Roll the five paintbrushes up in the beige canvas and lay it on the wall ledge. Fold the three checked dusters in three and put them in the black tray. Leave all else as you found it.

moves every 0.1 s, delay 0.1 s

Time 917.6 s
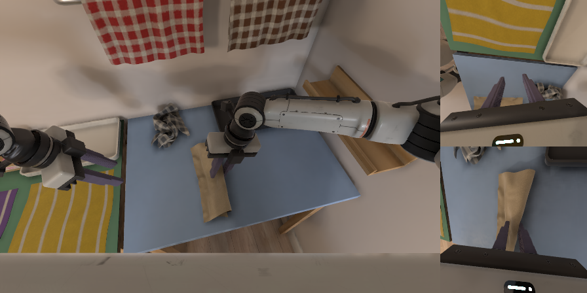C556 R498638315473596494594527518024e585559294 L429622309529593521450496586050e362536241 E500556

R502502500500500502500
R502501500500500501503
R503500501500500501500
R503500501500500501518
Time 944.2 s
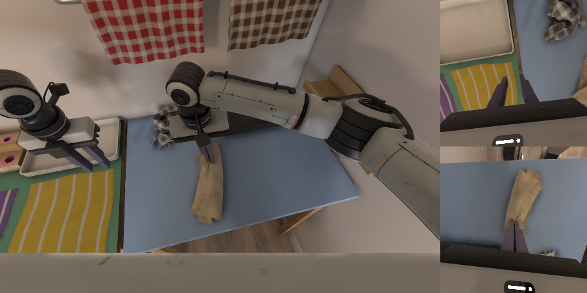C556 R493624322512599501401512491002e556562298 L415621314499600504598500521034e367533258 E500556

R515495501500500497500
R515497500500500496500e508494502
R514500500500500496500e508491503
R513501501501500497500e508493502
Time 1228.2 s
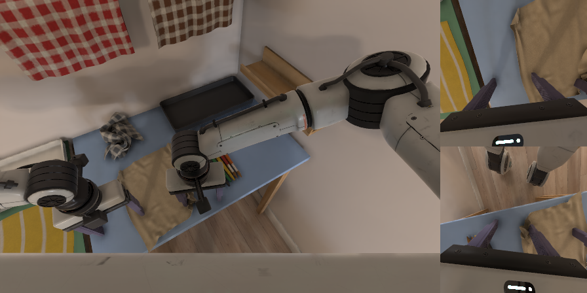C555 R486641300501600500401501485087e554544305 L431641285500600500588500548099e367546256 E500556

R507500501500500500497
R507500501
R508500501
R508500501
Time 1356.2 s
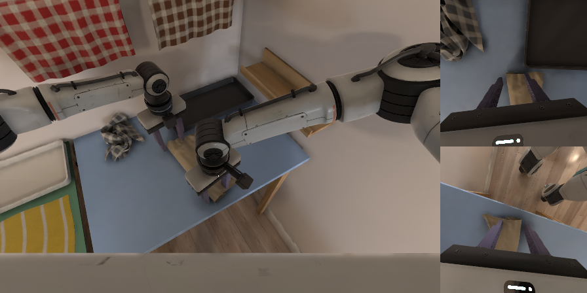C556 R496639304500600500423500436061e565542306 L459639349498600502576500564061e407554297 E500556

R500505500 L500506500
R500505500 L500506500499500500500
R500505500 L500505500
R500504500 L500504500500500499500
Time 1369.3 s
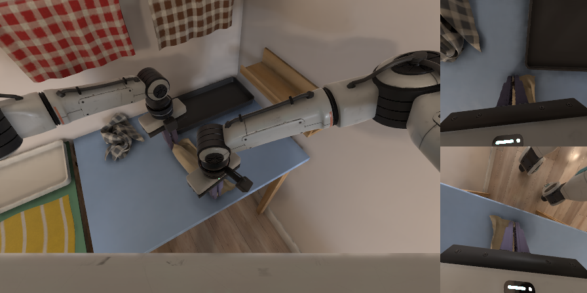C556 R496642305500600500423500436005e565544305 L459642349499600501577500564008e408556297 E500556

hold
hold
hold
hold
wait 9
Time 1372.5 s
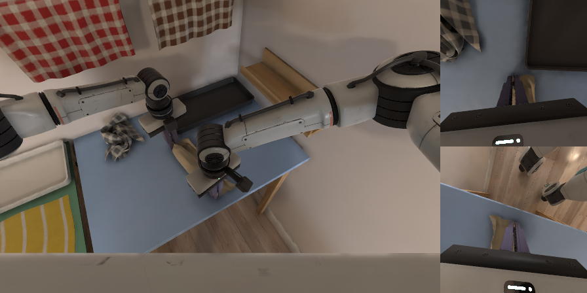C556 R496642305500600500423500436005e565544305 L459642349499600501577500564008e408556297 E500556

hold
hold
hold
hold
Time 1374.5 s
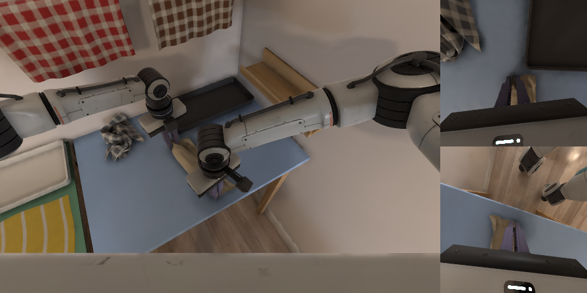C556 R496642305500600500423500436010e565544305 L459642349499600501577500564013e408556297 E500556

hold
hold
R500500500500500500494 L500500500500500500494
R500500500500500500494 L500500500500500500494
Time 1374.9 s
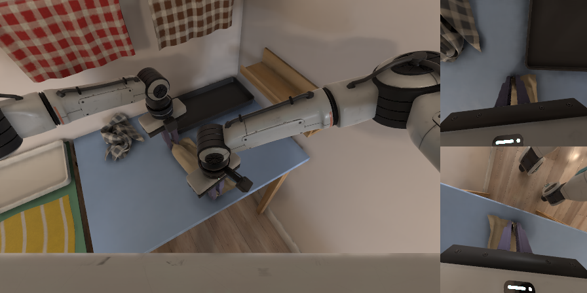C556 R496642305500600500423500436012e565544305 L459642349499600501577500564013e408556297 E500556

R500500500500500500494 L500500500500500500494
L500500500500500500495
hold
hold
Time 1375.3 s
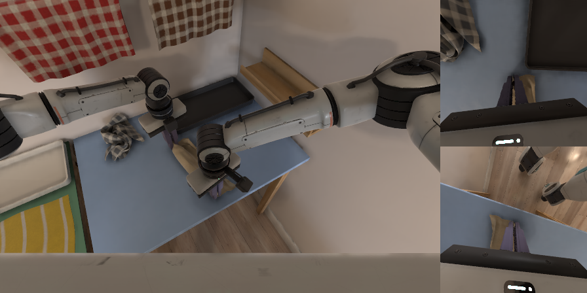C556 R496642305500600500423500436004e565544305 L459642349499600501577500564007e408556297 E500556

hold
hold
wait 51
R500499500
R500498500 L500498500
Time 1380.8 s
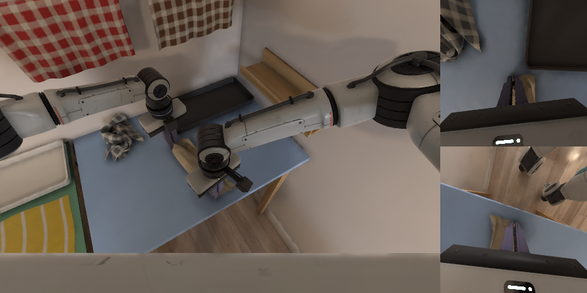C556 R496642305500600500423500436004e565544305 L459642349499600501577500564007e408556297 E500556

R500496500 L500496500e500494502
R500494500 L500494500
R500493500 L500493500
R499493500 L500493499
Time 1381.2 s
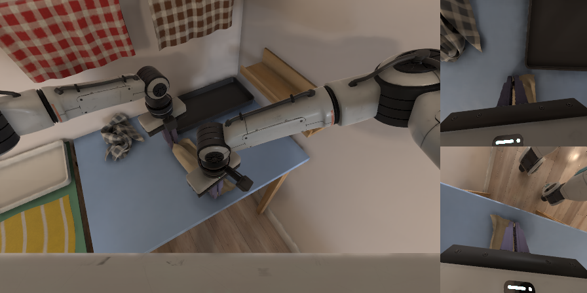C555 R494644304500600500424500435004e563547305 L456644348499600501576500565007e406557295 E500556

R498492499500501500500 L499492499500500501500
R497492498 L499492499501501501500
R497493497500501500500 L500493500501502501500
R496494497500502500500 L499494500501502501500
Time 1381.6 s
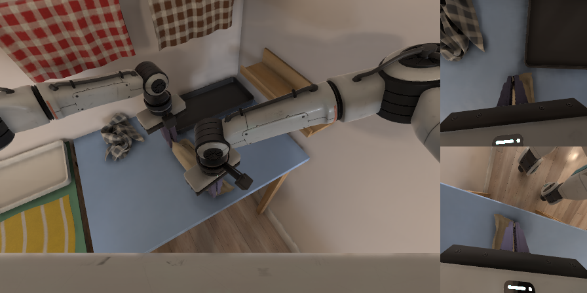C555 R493641303499600500423500436004e563545306 L456641347498600502576500565007e405556295 E500556

R496494497500502500500 L500494499501502501500
R496494497500502500500 L499494498501502501500
R496494497500502500500 L499494499501502501500
R496493497500502500500 L500494499501502501500
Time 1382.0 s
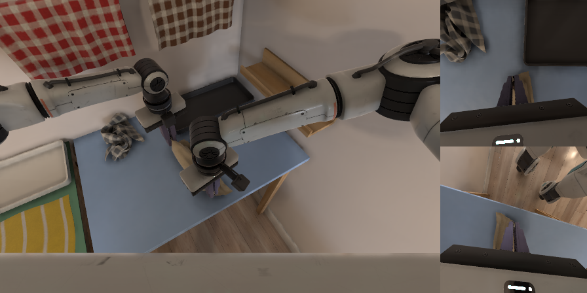C555 R492638302499600500422500438004e562544306 L456638347496600504578500563007e404554295 E500556

R496493497500502500500 L500493499501502501500
R497494496500502500500 L499493500501502501500
R497494497500502500500 L499494500501502501500
R497495498 L500495499
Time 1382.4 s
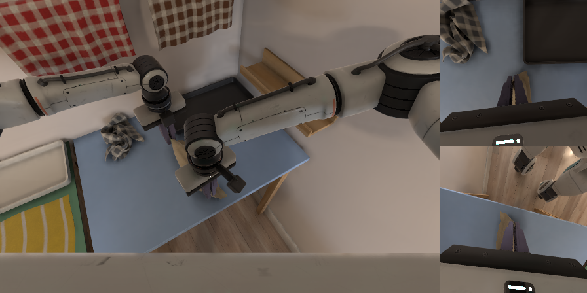C555 R490635300500600500420500440004e561543306 L456635346495600506580501560007e403553295 E500556

R498496498500501500500 L500497499500501500500
R498498499 L500498500500501500500
R499499500
hold
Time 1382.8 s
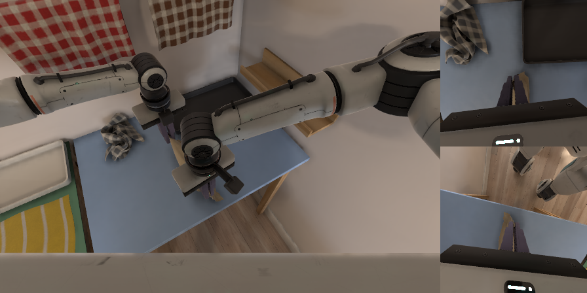C555 R489633300499600501419500442004e560542306 L455633346495600506581501559007e403552294 E500556

hold
hold
hold
hold
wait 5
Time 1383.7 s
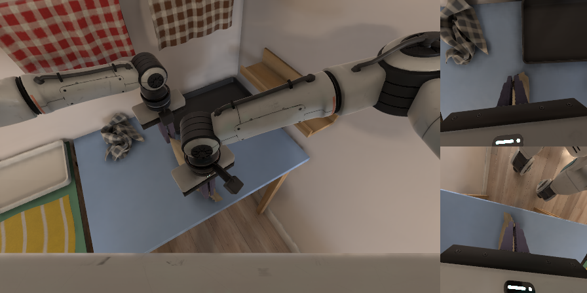C555 R489633300499600500419500442004e560542306 L456633346494600506581501559007e403552295 E500556

hold
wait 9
R500499500 L501499500501500500500
R501498500500501500500 L502498501
R503496500 L503496501501501501500
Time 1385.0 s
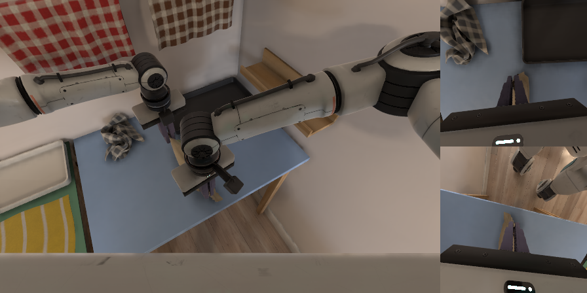C555 R489633300499600500419500442004e560542306 L456633346495600507581500559007e403552294 E500556

R504495501 L505495502501501501500
R504495501500501500500 L506495503502501501500
R505495502499502499500 L507495504502501501500
R506497503e504495500 L508497503
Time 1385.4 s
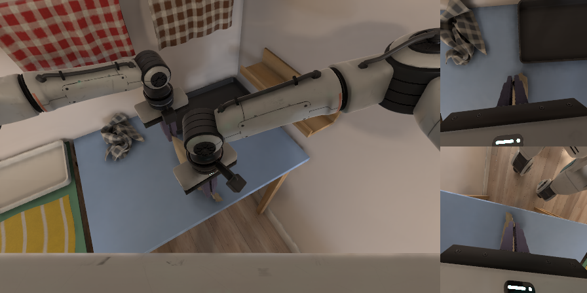C555 R490631300499600501418500443004e562541306 L458631347493599509582500557007e404551295 E500556

R507500503500501500500e506494500 L508499504501501500500
R508502503e507497500 L508502505
R508503504500501500500e507502499 L509503505e509501504
R507503505 L509503505500501500500
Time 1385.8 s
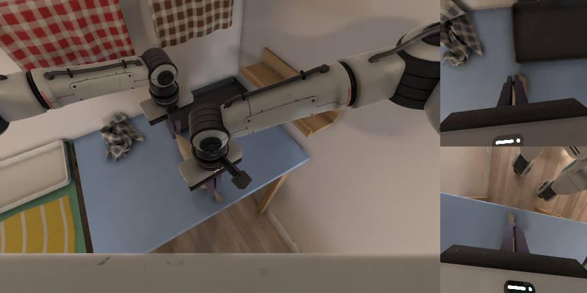C555 R495628302500600500416500445004e566536306 L463628350493599511583500555007e408549299 E500556

R507504504 L509504506
R508507504500501500500 L509508504499501499500
R508507505 L508507505
R508508504 L509507505
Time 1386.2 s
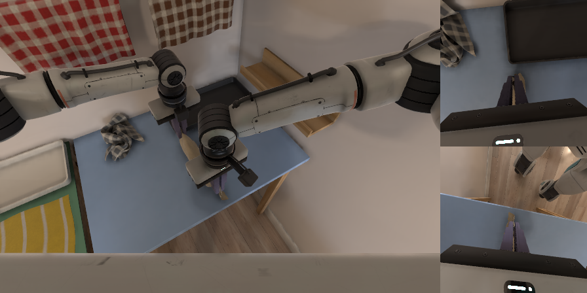C555 R497633303500600500416500445004e568540306 L465633351494599510583500555007e412552299 E500556

R507508504 L509507506499501499500
R507508504500501500500 L509508505
R507508504 L508508505499501499500
R507508504 L507508504
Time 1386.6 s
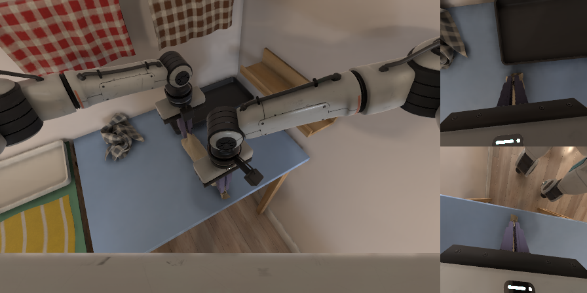C555 R500637305500600500416500446004e570542305 L469636354495600508584500554007e417554300 E500556

R507507504 L507507504499500499500
R507507504 L507507504
R506507504 L506507504499500499500
R506508503 L506508503499500499500
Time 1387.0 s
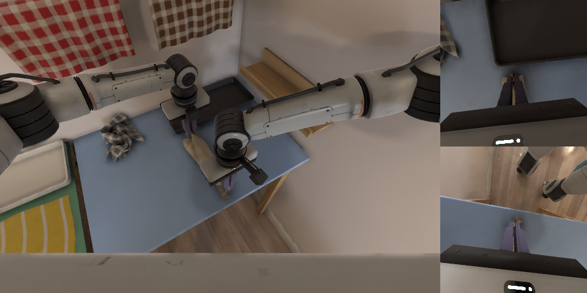C555 R503640307500600500416500446004e573544305 L472640356496600507584500554007e422556300 E500556

R506508503 L506508503499500499500
R505507503 L506508504499500499500
R505506503 L504507503499500499500
R504505502 L503505502
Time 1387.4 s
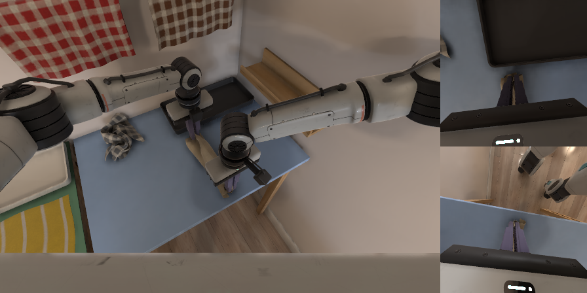C555 R505643308500600500416500446004e574545304 L475643357498600505584500554007e426558301 E500556

R502503501 L502503501
L502502501500500500500
hold
L500500500
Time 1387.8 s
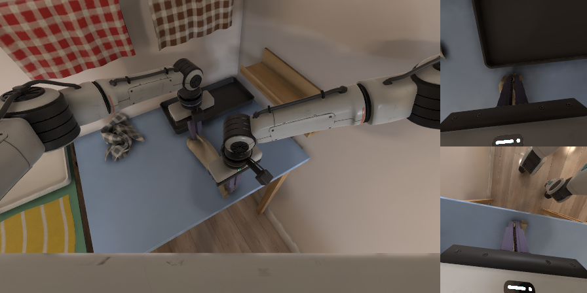C555 R507645309500600500416500446004e575546304 L476645358498600504584500554007e428559301 E500556

hold
hold
hold
hold
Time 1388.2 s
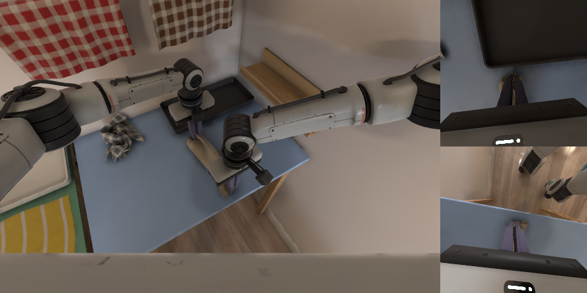C555 R507645309500600500416500446004e575546304 L476645358498600504584500554007e428559301 E500556

hold
hold
hold
R500501500500500500505 L500501500499500500505
